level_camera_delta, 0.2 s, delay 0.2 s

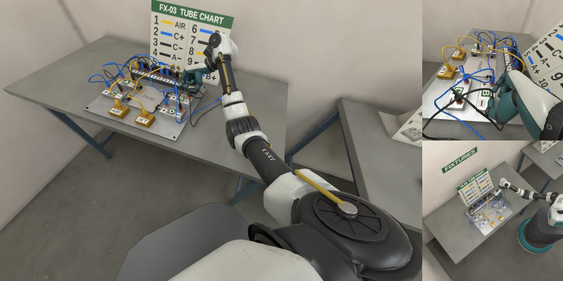R -72 413 530, -29 86 -43, -83 0 56, 7, tips 18 31 107, 18 62 108, 7 43 74, -10 40 66, -22 39 60. Base. Head -27 48. Camera 486, 6 84 55, 100 -8 0

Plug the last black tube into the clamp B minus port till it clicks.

R501496500505499497499t500500501i500500501m500500499l500500500 B500500500
